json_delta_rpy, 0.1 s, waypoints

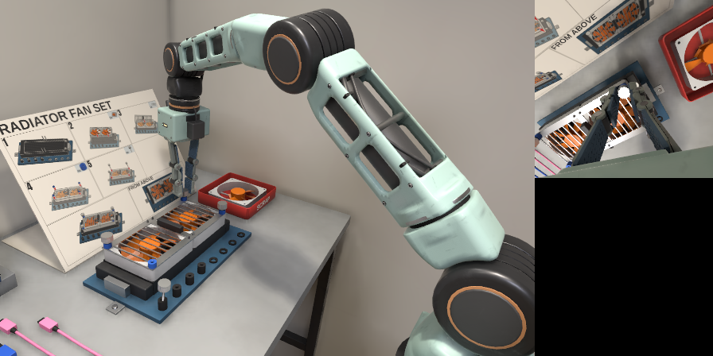R 650 -106 104, 1 0 -100, -11 -99 0, 19. Base. Camera 54 441 505, 51 -75 -42, -80 -59 9

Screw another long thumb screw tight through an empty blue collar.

{"arm": {"position": {"x": 0.5, "y": 0.3, "z": 0.5}, "grip": 0.21}, "base": {"forward": -0.7, "left": 0.3, "turn_left": 0.0}}
